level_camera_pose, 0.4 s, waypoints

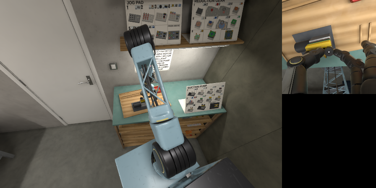R 66 886 747, 0 100 0, 100 0 0, 23, tips 0 -24 176, 30 95 176, 0 22 178, -30 94 176. Camera 1917, 0 75 66, 100 0 0
R517722437500600500600500500023t500500500i500500500m500500500r500500500

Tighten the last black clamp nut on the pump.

R517722437500600500565500424008t500511496m500483494r500501500
